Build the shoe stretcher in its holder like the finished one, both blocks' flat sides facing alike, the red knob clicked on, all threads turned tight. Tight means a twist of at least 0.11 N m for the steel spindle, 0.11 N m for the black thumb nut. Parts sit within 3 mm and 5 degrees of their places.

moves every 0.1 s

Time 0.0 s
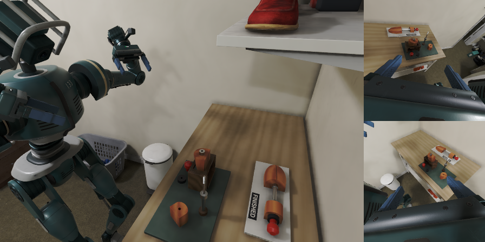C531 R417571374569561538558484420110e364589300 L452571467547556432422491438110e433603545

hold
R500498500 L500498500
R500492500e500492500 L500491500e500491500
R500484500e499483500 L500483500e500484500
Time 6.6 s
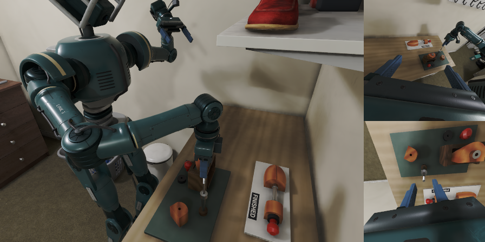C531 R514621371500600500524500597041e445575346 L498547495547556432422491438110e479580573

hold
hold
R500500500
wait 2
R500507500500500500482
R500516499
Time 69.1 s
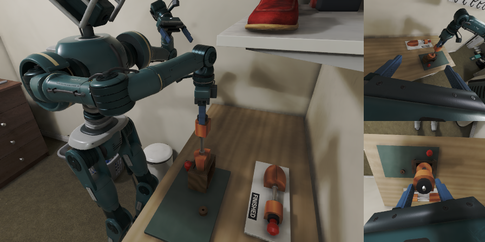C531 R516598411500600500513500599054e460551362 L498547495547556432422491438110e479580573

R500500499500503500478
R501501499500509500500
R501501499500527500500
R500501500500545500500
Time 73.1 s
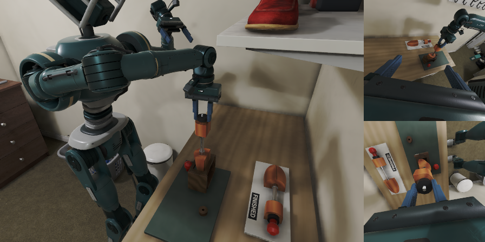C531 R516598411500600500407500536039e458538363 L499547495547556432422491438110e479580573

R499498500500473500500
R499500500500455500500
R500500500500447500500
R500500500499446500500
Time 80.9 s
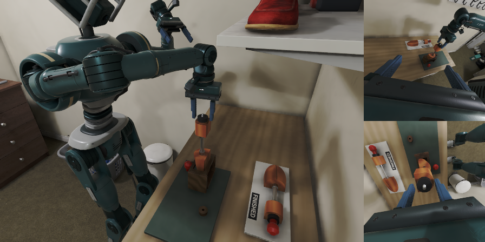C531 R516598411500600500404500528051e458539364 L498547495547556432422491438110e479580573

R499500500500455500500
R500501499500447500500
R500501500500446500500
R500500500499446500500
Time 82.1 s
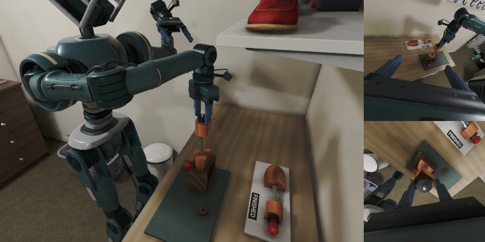C531 R516598411500600500558500419051e459547362 L498547495547556432422491438110e479580573

R500500501500446500500
R500500501499445500500
R500500500499445500500
R500500500500445500500
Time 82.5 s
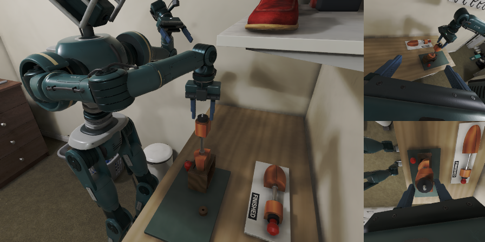C531 R516598411500600499599500489051e460549362 L498547495547556432422491438110e479580573

R500500500500446500500
R500500500500446500500
R500500500500445500500
R500500499500445500500
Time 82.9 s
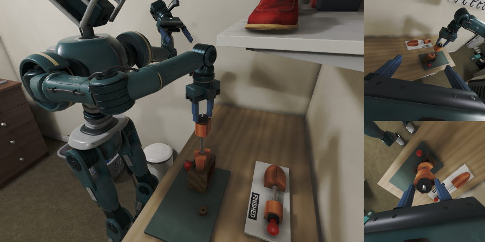C531 R516598411500600500575500566051e460550362 L498547495547556432422491438110e479580573

R500500500499446500500
R500500500499446500500
R500500500500446500500
R500500500500446500500
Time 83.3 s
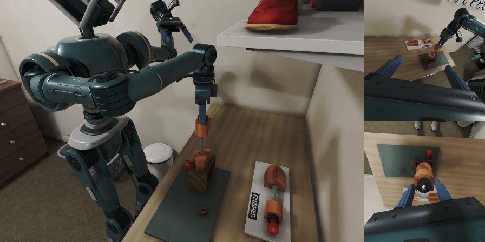C531 R516598411500600500502500600051e460551362 L498547495547556432422491438110e479580573

R500500500500449500500
R500500500500468500500
hold
hold
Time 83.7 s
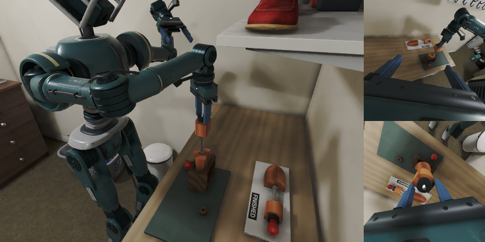C531 R516598411500600500464500593051e460552362 L498547495547556432422491438110e479580573

R500500500499500500500
hold
R500500500500501500481
R500501500500503500500
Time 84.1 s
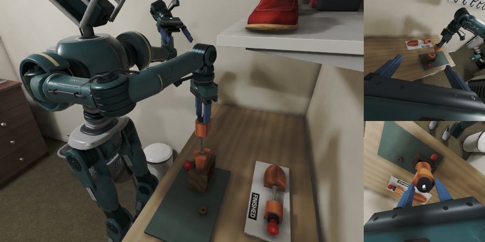C531 R516598411500600500465501594047e460552362 L498547495547556432422491438110e479580573

R500501499500509500500
R500501500501527500500e499496499
R500501500501545500500
R500501500500553500500
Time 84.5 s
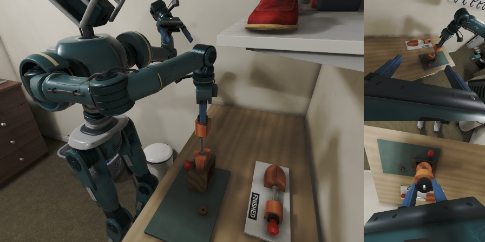C531 R516598411501600500513500599037e460551362 L498547495547556432422491438110e479580573

R500501500500554500494
R500501500501554500500
R500500500501555500500
R500500500500555500500
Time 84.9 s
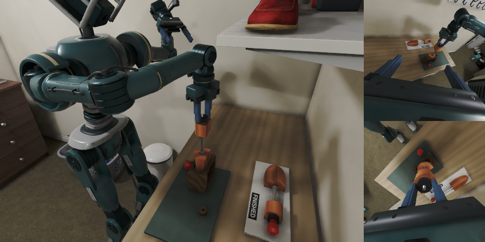C531 R516598411501600500583500556037e460550362 L498547495547556432422491438110e479580573

R500500500500554500500
R500500500501554500500
R500500500501555500500
R500500500500555500500
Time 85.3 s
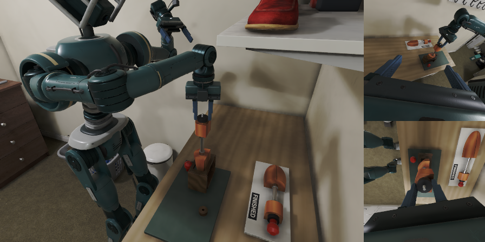C531 R516598411501600500597499477037e459549362 L498547495547556432422491438110e479580573

R500500500500555500500
R500500500501555500500
R500500500501554500500e499494500
R500500500501554500500
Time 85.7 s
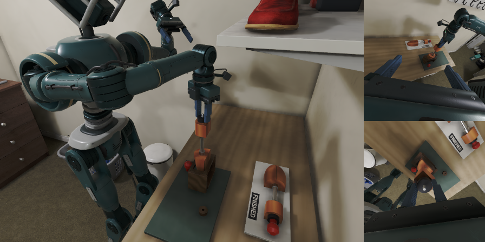C531 R516598411501600500548499412037e459547362 L498547495547556432422491438110e479580573

R500500500501555500500
R500500500501555500500
R500500500501554500500
R500500501501554500500
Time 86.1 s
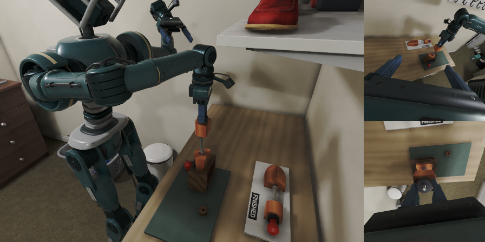C531 R516598411501600500467500406037e459545362 L498547495547556432422491438110e479580573

R500500501501555500500
R500500501501555500500
R500500500501554500500e499491502
R500500500501554500500
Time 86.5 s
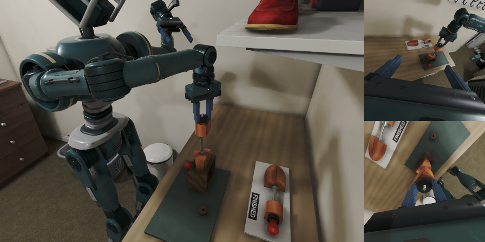C531 R516598411500600500408500462037e459542363 L498547495547556432422491438110e479580573

R500500500501555500500
R500500500500555500500
R500500500500551500500
R500499500500531500500
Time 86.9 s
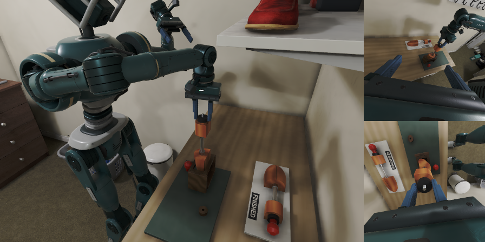C531 R516598411500600500407501537037e458540363 L498547495547556432422491438110e479580573

R500499500500510500500
hold
hold
R500499500500497500514
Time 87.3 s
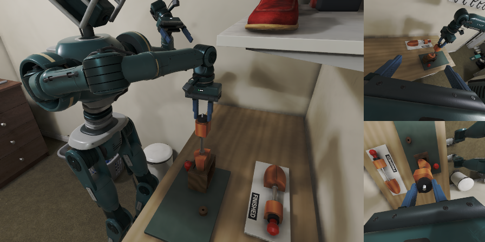C531 R516598411500600500408501539037e458539363 L499547495547556432422491438110e479580573

R499499500500491500500
R499499500500475500500
R500500500500458500500
R500500500500451500500
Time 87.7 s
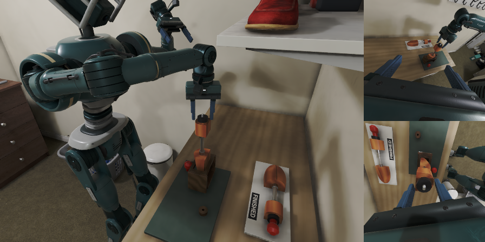C531 R516598411501600500400501494051e458541363 L498547495547556432422491438110e479580573

R500501500499450500500
R500501500499449500500
R500500500500449500500
R500500500500449500500
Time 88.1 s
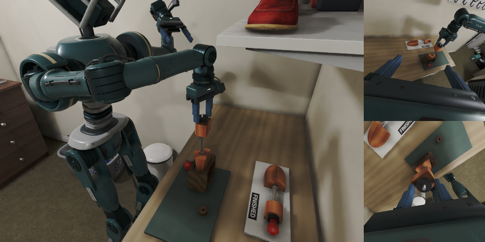C531 R516598411500600500433500426051e459543362 L498547495547556432422491438110e479580573

R500500500499450500500
R500500500499450500500
R500500501500449500500
R500500500500449500500
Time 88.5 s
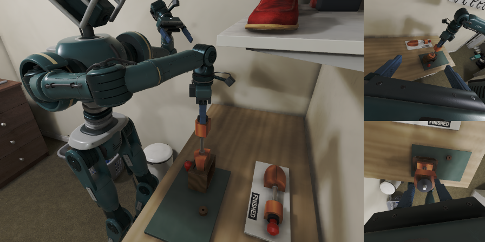C531 R516598411500600500505500400051e459546362 L498547495547556432422491438110e479580573

R500500499500449500500
R500500500500449500500
R500500500500450500500
R500500500499450500500
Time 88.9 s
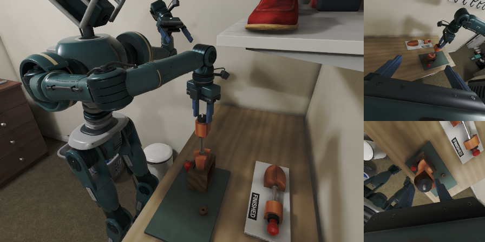C531 R516598411500600500573500432051e459548362 L498547495547556432422491438110e479580573

R500500500499449500500
R500500501500449500500
R500500500500449500500
R500500500500450500500
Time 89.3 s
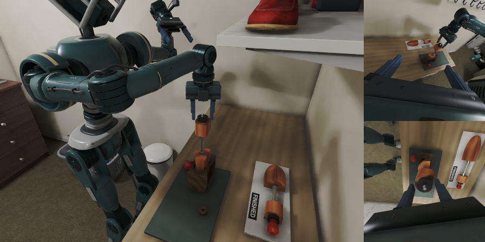C531 R516598411500600500600500504051e459549362 L498547495547556432422491438110e479580573

R500500500500450500500
R500500500500449500500
R500500500499449500500
R500500500499450500500
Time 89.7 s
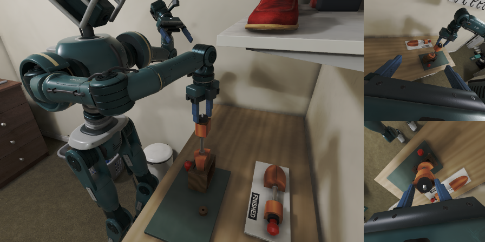C531 R516598411500600500569500573051e460551362 L498547495547556432422491438110e479580573

R500500500500450500500
R500500500500449500500
R500500500499449500500
R500500500499449500500
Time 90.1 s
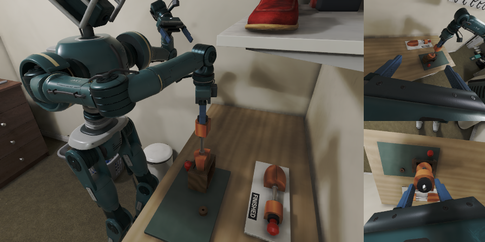C531 R516598411501600500498500600051e460552362 L498547495547556432422491438110e479580573

R500500500500453500500
R500501500500471500500
hold
R500500500
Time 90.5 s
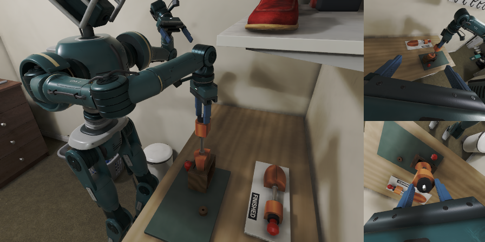C531 R516598411501600500463500593051e460552362 L498547495547556432422491438110e479580573

hold
R500500500500501500481
R500501500500503500500
R501501500500509500500e500495501
R501501500500527500500
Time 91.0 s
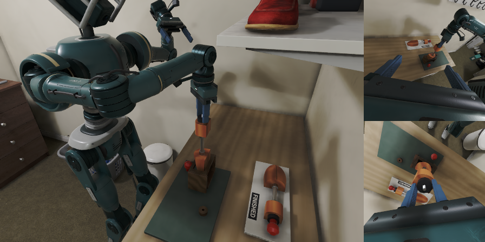C531 R516598411501600500470500595038e460552362 L498547495547556432422491438110e479580573

R500501500500545500500
R500501500500553500500
R500501500501554500494
R500501499501554500500
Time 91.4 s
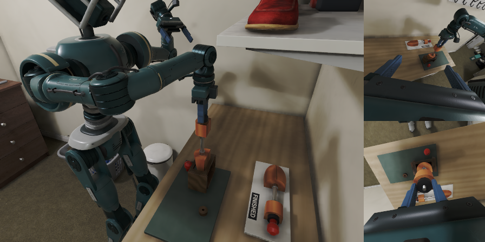C531 R516598411501600500543500590037e460550362 L498547495547556432422491438110e479580573

R500501500501555500500
R500501500500555500500
R500501500500554501500
R500501500501555501500
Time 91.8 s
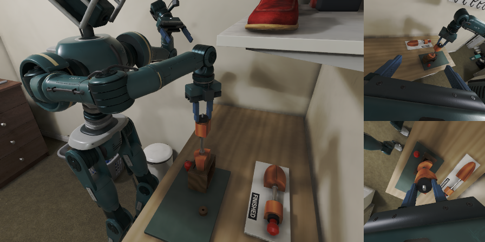C531 R516598411501600500596499529037e460550362 L498547495547556432422491438110e479580573

R500501500501555500500
R500500500500554500500
R500500500500554501500
R500500500501555501500
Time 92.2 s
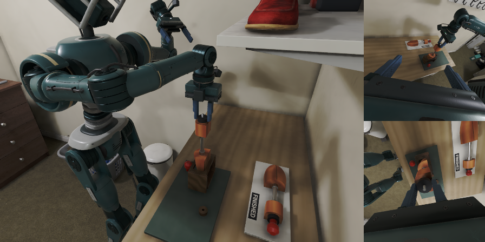C531 R516598411501600500586499448037e459548362 L498547495547556432422491438110e479580573

R499500500501555500500
R499500500501554500500
R500500500501555501500
R500500501501555501500
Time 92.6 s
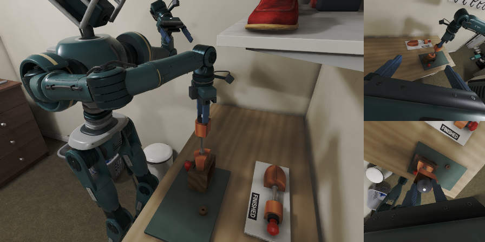C531 R516598411501600500518500402037e459547362 L498547495547556432422491438110e479580573

R500500501501554500500
R500500501501554500500e499491501
R500500500501555500500
R500500500501555500500
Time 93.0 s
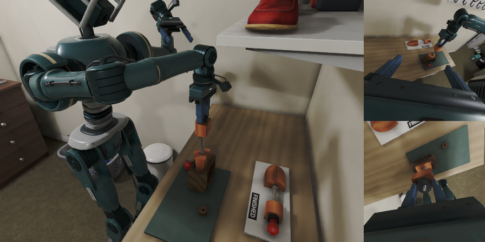C531 R516598411500600500439500421037e459544362 L498547495547556432422491438110e479580573

R500500500501555500500
R500500500500554500500
R500500501500554500500
R500500500500555500500
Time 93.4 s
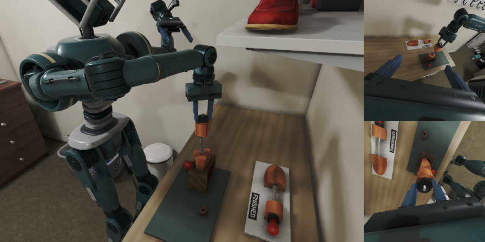C531 R516598411500600500400500492037e459542363 L498547495547556432422491438110e479580573

R500500500501551500500
R500500500500531500500
R500500500500511500500
hold
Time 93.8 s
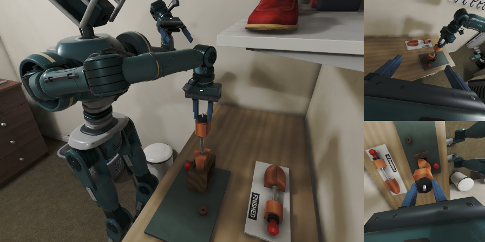C531 R516599411500600500408501540037e458540363 L498547495547556432422491438110e479580573

hold
hold
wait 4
R500500500500497500514
R500500501500491500500
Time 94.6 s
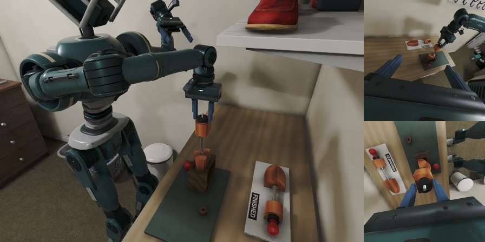C531 R516598411501600500407501537047e458540363 L498547495547556432422491438110e479580573

R500500501500473500500
R500500500500456500500
R500500500499450500500
R500500500499448500500
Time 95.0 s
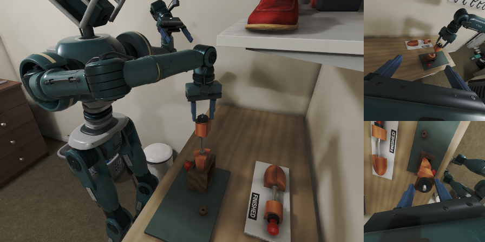C531 R516598411501600500404500473051e459542363 L498547495547556432422491438110e479580573

R500500500500448500500
R500500500500448500500
R500500500500448500500
R500500500499448500500
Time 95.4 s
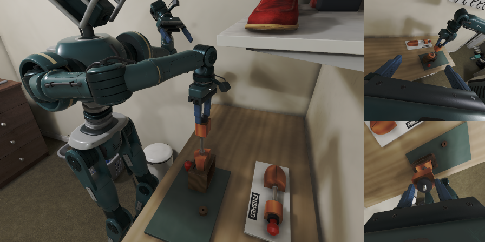C531 R516598411500600500453500412051e459545362 L498547495547556432422491438110e479580573

R500500500499448500500
R500500500500448500500
R500500500500447500500
R500500500500448500500
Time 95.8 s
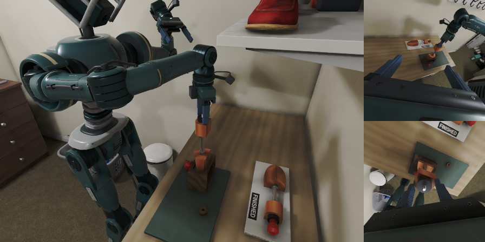C531 R516598411500600500531500405051e459547362 L498547495547556432422491438110e479580573

R500500500500448500500
R500500500499448500500
R500500500499448500500
R500500500500447500500
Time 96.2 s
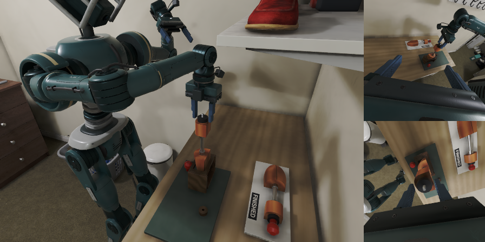C531 R516598411500600499590500456051e460549362 L498547495547556432422491438110e479580573

R500500500500448500500
R500500500500448500500
R500500500500448500500
R500500500500448500500
